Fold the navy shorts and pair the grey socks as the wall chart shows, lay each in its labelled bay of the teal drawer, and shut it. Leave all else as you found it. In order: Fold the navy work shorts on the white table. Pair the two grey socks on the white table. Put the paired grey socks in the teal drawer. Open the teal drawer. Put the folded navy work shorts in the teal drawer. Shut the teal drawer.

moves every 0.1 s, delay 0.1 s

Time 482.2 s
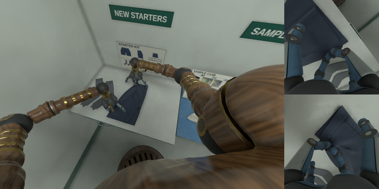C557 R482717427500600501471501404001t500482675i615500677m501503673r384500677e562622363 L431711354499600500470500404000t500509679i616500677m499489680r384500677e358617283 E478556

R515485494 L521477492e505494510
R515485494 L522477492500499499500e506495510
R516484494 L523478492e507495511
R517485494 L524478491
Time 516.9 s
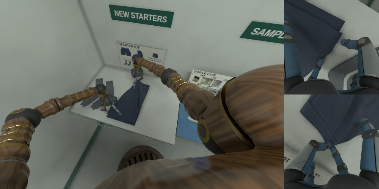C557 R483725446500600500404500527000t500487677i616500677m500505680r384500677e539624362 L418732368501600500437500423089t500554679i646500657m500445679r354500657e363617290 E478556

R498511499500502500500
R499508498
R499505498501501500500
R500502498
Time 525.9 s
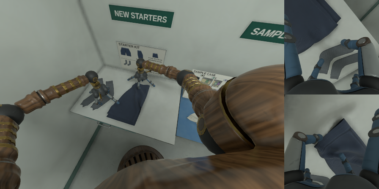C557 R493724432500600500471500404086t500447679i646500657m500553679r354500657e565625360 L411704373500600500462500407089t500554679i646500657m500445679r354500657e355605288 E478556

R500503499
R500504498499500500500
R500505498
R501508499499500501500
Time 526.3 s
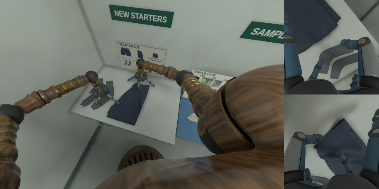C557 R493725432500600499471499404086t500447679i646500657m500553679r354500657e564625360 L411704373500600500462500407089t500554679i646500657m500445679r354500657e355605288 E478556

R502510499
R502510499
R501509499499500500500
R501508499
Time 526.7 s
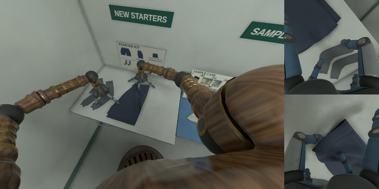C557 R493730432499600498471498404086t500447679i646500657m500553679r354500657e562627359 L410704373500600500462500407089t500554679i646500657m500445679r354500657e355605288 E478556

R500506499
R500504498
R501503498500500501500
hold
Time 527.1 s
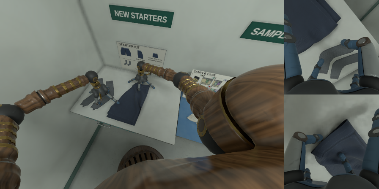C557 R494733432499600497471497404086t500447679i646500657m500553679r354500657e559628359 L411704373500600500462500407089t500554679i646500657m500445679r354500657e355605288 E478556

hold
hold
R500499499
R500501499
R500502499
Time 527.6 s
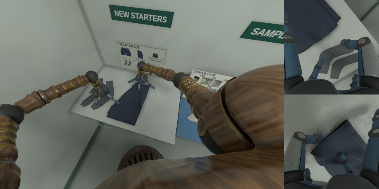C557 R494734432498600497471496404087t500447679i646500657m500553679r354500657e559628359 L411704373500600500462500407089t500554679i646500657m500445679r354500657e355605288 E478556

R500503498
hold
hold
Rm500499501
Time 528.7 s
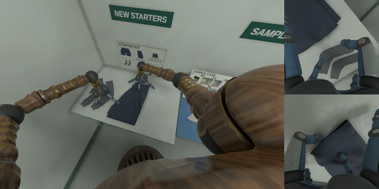C557 R494734433499600497470497405086t500448679i646500657m500553679r354500657e559628359 L410704373500600500462500407089t500554679i646500657m500445679r354500657e355605289 E478556

Rm500498500
Rt500503500m500496500
R500503497t500505500m500494500
R499503496
R499502495t500506500m500494500
R500502494t500506500m499494500
R500502494t500506500m499494500
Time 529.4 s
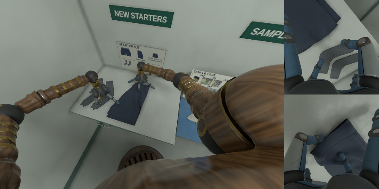C557 R493734432499600497471497405078t500452679i646500657m501549679r354500657e559629359 L410704373500600500462500407089t500554679i646500657m500445679r354500657e355605289 E478556

R500502495t500506500m499494500
R499502495t500506500m499494500
R499503495t500506500m500494500
R500502495t500506500m500494500
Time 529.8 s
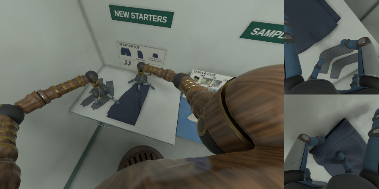C557 R493734431499600497471496404066t500458679i646500657m500544679r354500657e560629359 L410704373500600500462500407089t500554679i646500657m500445679r354500657e355605289 E478556

R500502495t500506500m499494500
R499502495t500506500m499494500
R499502495t500507499m500494499
R500502495t500507499m500493499
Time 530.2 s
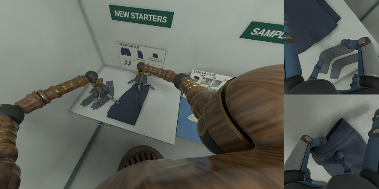C557 R492734430498600497471496405055t500464680i646500657m500539679r354500657e561630358 L410704373500600500462500407089t500554679i646500657m500445679r354500657e355605289 E478556

R500502495t500506500
R500502495t500505500m499495500
R500502495t500506500m499495500
R499503495t500506499m500495500
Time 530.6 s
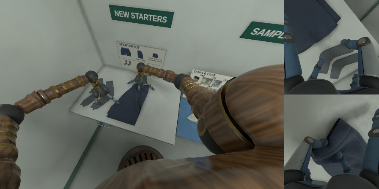C557 R492734428498600496471496405044t500471679i646500657m501534679r354500657e561630358 L410704373500600500462500407089t500554679i646500657m500445679r354500657e355605289 E478556

R499502495t500506499m500495500
R500502495t500506500m499495500
R500502495t500505500m499496500
R500503495t500505500m499496501
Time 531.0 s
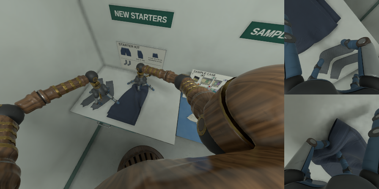C557 R492734427498600496471496404031t500478679i646500657m501528678r354500657e562631357 L410704373500600500462500407089t500554679i646500657m500445679r354500657e355605289 E478556

R500503495t500506499m500496500
R499503495t500506499m500501500
R499503495t500506499
R499502495t500505500
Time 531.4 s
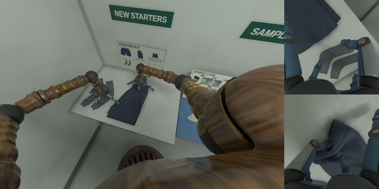C557 R491734426498600496471496405020t500484679i646500657m500524678r354500657e563631357 L410704373500600500462500407089t500554679i646500657m500445679r354500657e355605289 E478556

R499502494t500505500
R499503494t500505500
R499503494t500506500
R499503494t500506500
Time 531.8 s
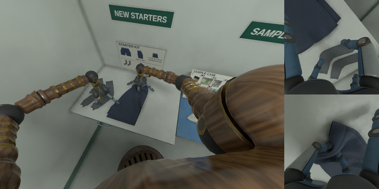C557 R491734425499600497471496405016t500489679i646500657m500524677r354500657e563631356 L410704373500600500462500407089t500554679i646500657m500445679r354500657e355605288 E478556

R499503494t500507500
R499503494t500510497i499500501m500495498r501500501
Rt500518488i496500503m500478489r505500505
Rt500526479i493500506m500464478r507500506
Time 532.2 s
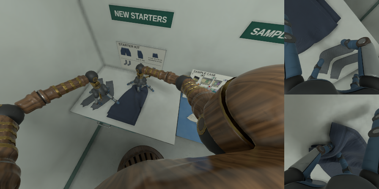C557 R491734424499600497471497404011t500495681i646500658m500526678r354500657e564632356 L410704373500600500462500407089t500554679i646500657m500445679r354500657e355605289 E478556

Rt500528476i492500506m499461473r508500507
Rt500528478i492500506m499464475r509500507
Ri492500506r507500505
Ri492500505r506500504
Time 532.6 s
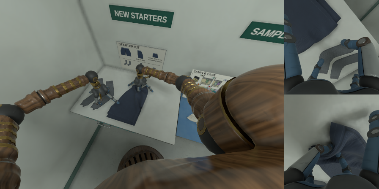C557 R491734423499600496471496405004t500497678i637500665m501521675r364500666e564632356 L410704373500600500462500407089t500554679i646500657m500445679r354500657e355605288 E478556

Ri492500505r505500503
Ri492500505r505500503
Ri492500505r506500503
R500500498i491500505r506500503
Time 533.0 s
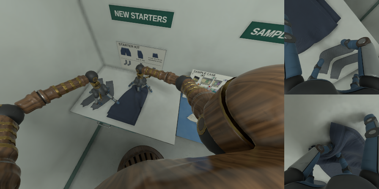C557 R491734423498600496471496405004t500497678i628500670m501521675r371500671e564632356 L410704373500600500462500407089t500554679i646500657m500445679r354500657e355605288 E478556

R500498497r505500503 L499499500
R499494497501500499500i495500502r506500503 L499499501
R499489496502500499500t500527479i496500501 L498499502500499500500
R499484495502500499500i497500501r503500501 L496499502
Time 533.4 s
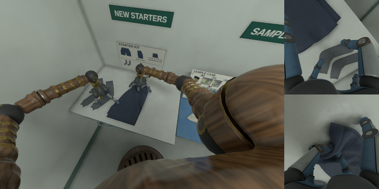C557 R490733423499600497470497405004t500497678i618500676m502521675r379500675e564632356 L410704373500600500462500407089t500554679i646500657m500445679r354500657e355605288 E478556

R499480494503500499500m498466477r503500501 L495499503
R498478493503500499500r503500501 L495498504
R498478491503500499500 L495498505500499500500
R497479491503500499500 L495499505
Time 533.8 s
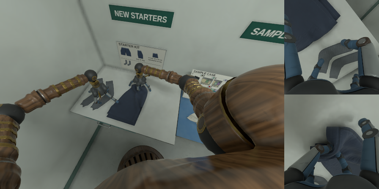C557 R490726421500600501470501405004t500497678i616500677m501520675r383500677e569631356 L408704375500600500463500407089t500554679i646500657m500445679r354500657e356605289 E478556

R497481490503500499500 L495499505e504497506
R497481489503500498500 L494498505
R497481488504500498500 L494498505501499500500
R496482487504500499500e505494503 L495499505
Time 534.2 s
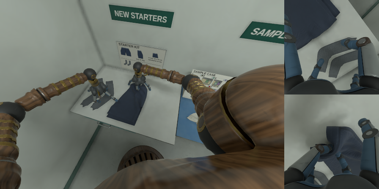C557 R489717417502600507470507405004t500497678i616500677m501520675r384500677e574629355 L406704378500600500464500407089t500554679i646500657m500445679r354500657e356604290 E478556

R495483484504500499500e503495503 L495499504500499500500
R495483484504499498500 L494498505
R495484483504499498500 L494498505
R495486483504500498500 L495499505500499500500
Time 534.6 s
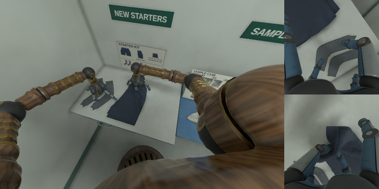C557 R487709411504599514471514405004t500497678i616500677m501520675r384500677e577627356 L403703381500600500465500406089t500554679i646500657m500445679r354500657e357604291 E478556

R495489483504500499500 L495499505
R495491482505500499500 L495498504501499500500
R494492481505500498500 L495498504
R494492481506500497500 L494499505
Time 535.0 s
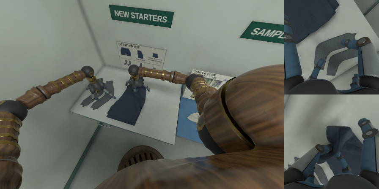C557 R485705404506598521471522407004t500497678i616500677m501520675r384500677e579628355 L401703383500600500466500406089t500554679i646500657m500445679r354500657e358604292 E478556

R494493481506500498500 L495499505500499500500
R494494481506500498500 L495499505
R494495480506500498500 L494498505
R494496480506500498500 L495498505500499501500
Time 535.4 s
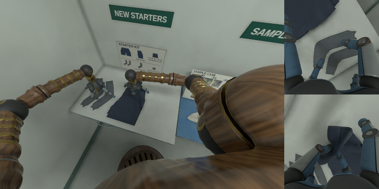C557 R482702396509595530472531409003t500497678i616500677m501519675r384500677e578629355 L399703386500600500468500405089t500554679i646500657m500445679r354500657e359604293 E478556

R494497480506500498500 L495498505
R494498479506500498500 L495499505
R494499480505500498500 L494499505501499500500e505499506
R494500480505500498500 L494498504e504497506
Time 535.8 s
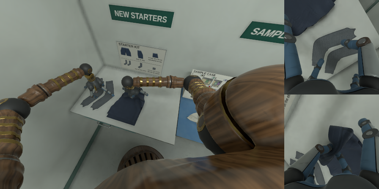C557 R480700389511592537472539412003t500496678i616500677m502519674r384500677e575630354 L396702389500600499468499405089t500554679i646500657m500445679r354500657e360603295 E478556

R494501480506500498500 L495498504
R495504481506500498500 L495498505500499500500
R494506481505500498500 L495498505
R495507481505500498500 L495498505
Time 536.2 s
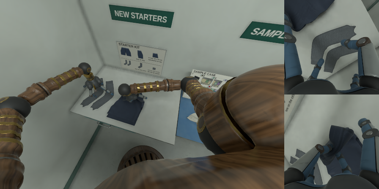C557 R477701381514588545474547416003t500496678i616500677m502519674r384500677e571633354 L394702391500600500469500405089t500554679i646500657m500445679r354500657e361602296 E478556

R496507483505500498500 L496498504
R496506486504500498500 L497498503
R497505489503500499500 L497499502500499500500
R498504492 L498499501
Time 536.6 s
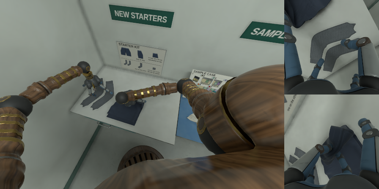C557 R475705373516584552475555420003t500496678i616500677m502519674r384500677e566636353 L392702394500600500470500405089t500554679i646500657m500445679r354500657e362602297 E478556

L500499500
R501500498
hold
hold
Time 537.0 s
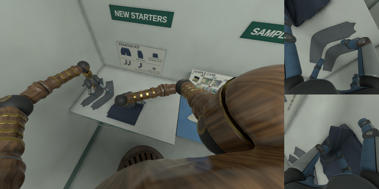C557 R474706372517583553475556421003t500496678i616500677m502519674r384500677e564637352 L391702395500600499471500404089t500554679i646500657m500445679r354500657e363602298 E478556

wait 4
L501498499
hold
R501500499501500500500 L501499499
hold
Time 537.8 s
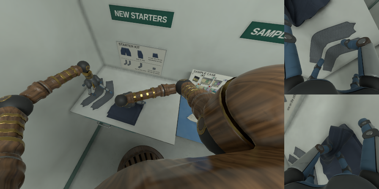C557 R474706372517583553475556421003t500496678i616500677m502519674r384500677e565637352 L391702395500600500471500404089t500554679i646500657m500445679r354500657e363602298 E478556

R500500498
R499500496
R499502493502500499500
R498504491503500499500
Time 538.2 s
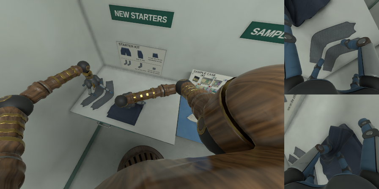C557 R474706371517583554475556421003t500496678i616500677m502519674r384500677e564637352 L391702395500600500471500404089t500554679i646500657m500445679r354500657e363602298 E478556

R497506489503500499500
R496508487503500499500
R497509485504500499500
R497510485504500499500
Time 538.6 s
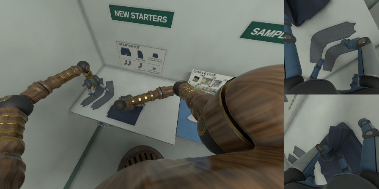C557 R473709367518580557476560424003t500496678i616500677m502519674r384500677e560639351 L391702395500600500471500404089t500554679i646500657m500445679r354500657e363602298 E478556

R496511486504499499500
R497511487504500499500
R497512487504500499500
R497513487503500499500
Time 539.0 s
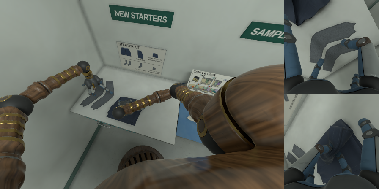C557 R471714361519576562477565427003t500496678i616500677m502519674r384500677e555643349 L391702395500600500471500404089t500554679i646500657m500445679r354500657e363602298 E478556

R497514488502500499500
R497514489502500499500
R498514489502500499500
R498512491502499500500
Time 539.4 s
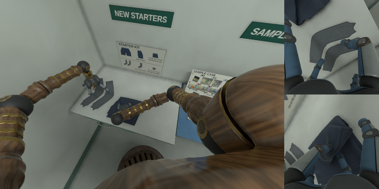C557 R470721357521573565478568430003t500496678i616500677m502518674r384500677e550647346 L391702395500600500471500404089t500554679i646500657m500445679r354500657e363602298 E478556

R499509494
R500507495501500500500
R500504496
hold
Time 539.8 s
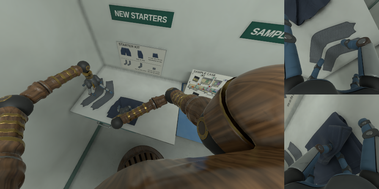C557 R469725354521572567479570432003t500496678i616500677m502518674r384500677e548649343 L391702395500600500471500404089t500554679i646500657m500445679r354500657e363602298 E478556

hold
hold
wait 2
R500500497
R499500495
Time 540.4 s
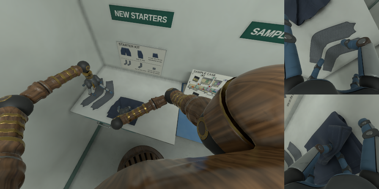C557 R469726353521571567479570432003t500496678i616500677m502518674r384500677e548649343 L391702395500600500471500404089t500554679i646500657m500445679r354500657e363602298 E478556

R498499493
R498499491
R498499490
R498499490499500500500
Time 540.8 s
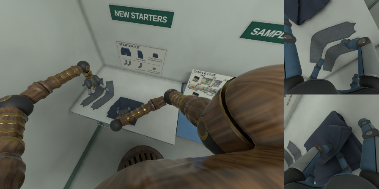C557 R468726350521571567479570432003t500496678i616500677m502518674r384500677e547650342 L391702395500600500471500404089t500554679i646500657m500445679r354500657e363602298 E478556

R499499492
R499499494
hold
hold
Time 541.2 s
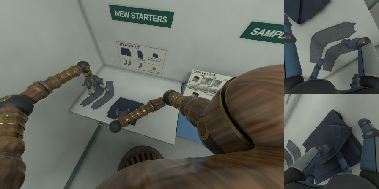C557 R467726347521572566479569431003t500496678i616500677m502518674r384500677e545651341 L391702395500600500471500404089t500554679i646500657m500445679r354500657e363602298 E478556

hold
hold
R501499499498500501500t500520484i504500498m498475484r496500498
R501499499496500502500t500491497i515500492m498500497r485500492
R501498500495500502500t500461501i523500487m498528504r478500487
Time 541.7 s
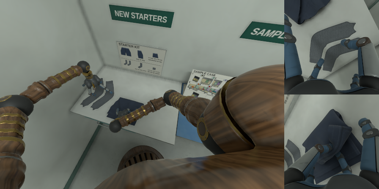C557 R467726347520573565479568430003t500496678i616500677m502518674r384500677e546651341 L391702395500600500471500404089t500554679i646500657m500445679r354500657e363602298 E478556

R501498500494500502500t500456503i521500486m498538506r479500486
R501499500494500502500t500467500i516500488m499537505r483500488
R501499500494500502500t500482499m500517502
R501499500495500502500t500493499m500504500
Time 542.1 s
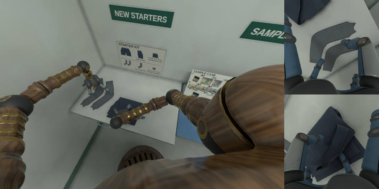C557 R467726347518580558477560424085t500450679i644500660m500554679r357500660e550650342 L391702395500600500471500404089t500554679i646500657m500445679r354500657e363602298 E478556

R501499499495500502500
R501499500494501502500m500499500
R501499501494500502500
R501499500495500502500
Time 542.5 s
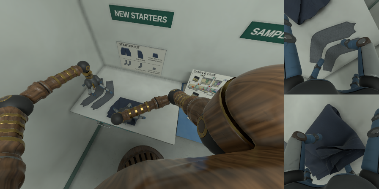C557 R467726347516585550475553419090t500445679i646500658m500555679r354500658e553650342 L391702395500600500471500404089t500554679i646500657m500445679r354500657e363602298 E478556

R501498500495500502500
R500499499494500502500
R501499500494500502500
R501499500495500502500
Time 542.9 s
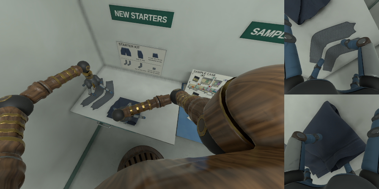C557 R467726347513589543473545415090t500445679i646500658m500555679r354500658e557649342 L391702395500600500471500404089t500554679i646500657m500445679r354500657e363602298 E478556

R501499500495500502500
R501499500494500502500
R501498500494500502500
R501498500494500502500
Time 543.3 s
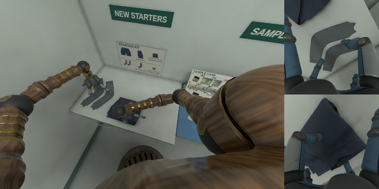C557 R467726347511593535472537411090t500445679i646500658m500555679r354500658e561649342 L391702395500600500471500404089t500554679i646500657m500445679r354500657e363602298 E478556

R501499500495500502500
R501499500495500502500
R501499500494500501500
R500499500494500501500
